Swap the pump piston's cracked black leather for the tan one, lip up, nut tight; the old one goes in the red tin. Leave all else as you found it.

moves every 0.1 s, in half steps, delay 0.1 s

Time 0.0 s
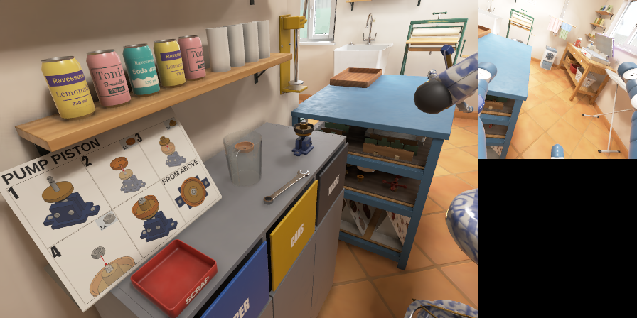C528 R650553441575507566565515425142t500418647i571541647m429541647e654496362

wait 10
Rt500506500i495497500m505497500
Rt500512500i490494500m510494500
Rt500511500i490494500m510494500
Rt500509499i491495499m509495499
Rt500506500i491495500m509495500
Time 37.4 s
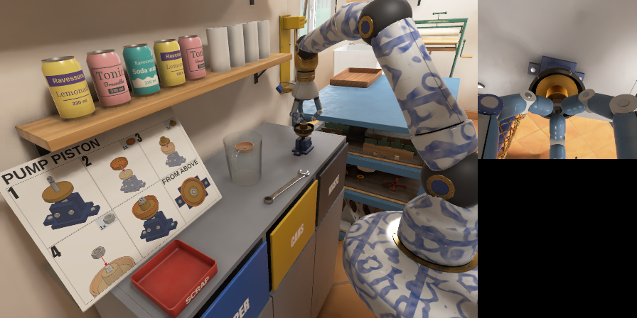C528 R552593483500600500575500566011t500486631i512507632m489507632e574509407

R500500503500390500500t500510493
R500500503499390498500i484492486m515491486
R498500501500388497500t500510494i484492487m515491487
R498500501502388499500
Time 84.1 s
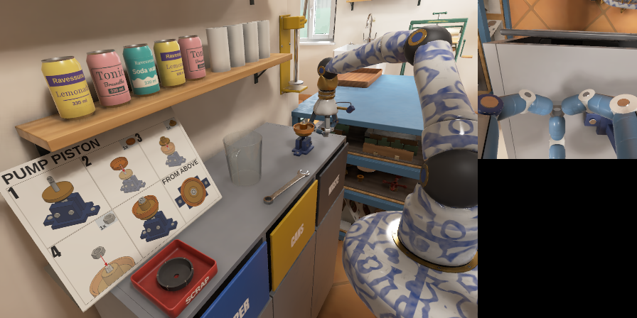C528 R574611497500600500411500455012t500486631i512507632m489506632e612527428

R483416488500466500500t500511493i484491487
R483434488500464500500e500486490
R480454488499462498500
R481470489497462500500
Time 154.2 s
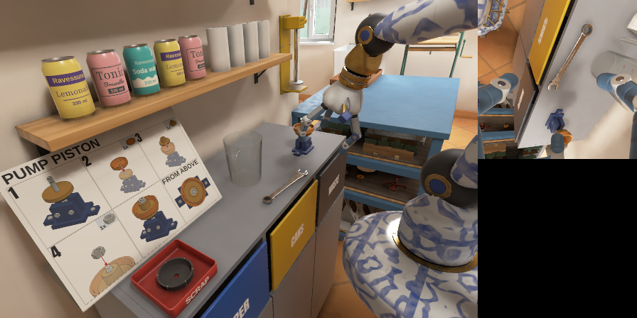C528 R548573409475593525434464566099t500442647i550529646m450529646e612500328

hold
hold
hold
hold
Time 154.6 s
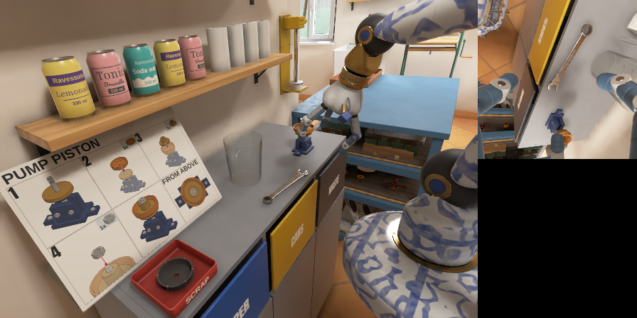C528 R548573409475593525434464566099t500442647i550529646m450529646e612500328

done
